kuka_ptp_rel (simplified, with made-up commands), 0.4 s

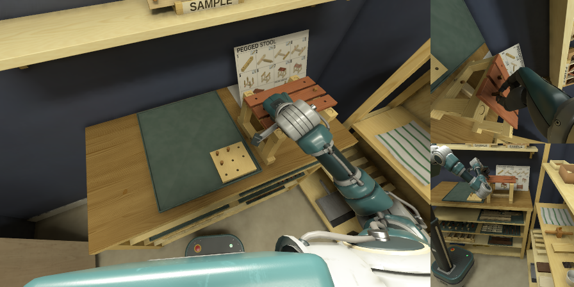R joints 13 46 -20 131 13 -83 9, 497 -248 1111, 26 -45 -85, 93 35 10, 0, tips 15 36 124, 16 58 125, 7 45 63, -10 42 56, -22 42 51. Torso joints 879. Base. Head -4 59. Camera 120 -9 1585, 51 -3 -86, -7 -100 0

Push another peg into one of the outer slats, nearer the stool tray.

PTP_REL {A1 -0.73, A2 -0.16, A3 -0.28, A4 -0.39, A5 -0.79, A6 0.88, A7 0.21}
GRIP(0.0)
